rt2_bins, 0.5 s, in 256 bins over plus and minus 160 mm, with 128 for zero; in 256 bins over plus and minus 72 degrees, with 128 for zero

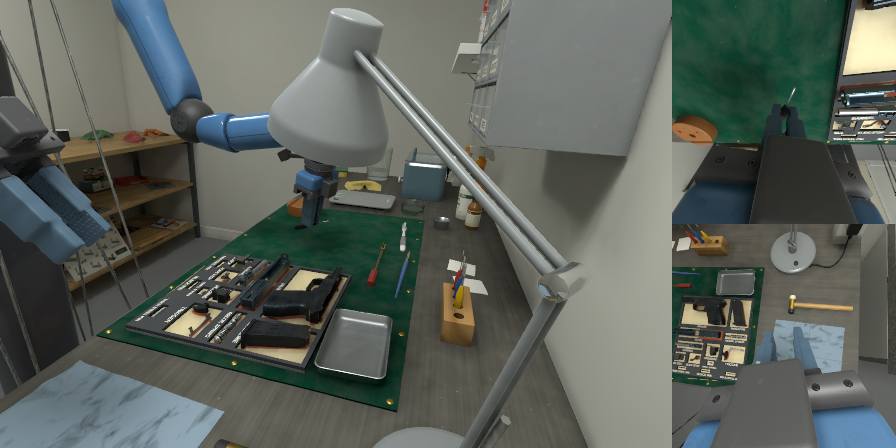R 468 -306 241, 62 15 -77, 24 -97 0, 27. L 509 224 91, -17 13 -98, -34 -94 -7, 11. Base. Camera 765 -539 374, -23 91 -34, 96 26 5

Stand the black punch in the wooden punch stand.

0 128 128 128 128 128 128 180 158 107 183 109 74 148 255 128 128 128
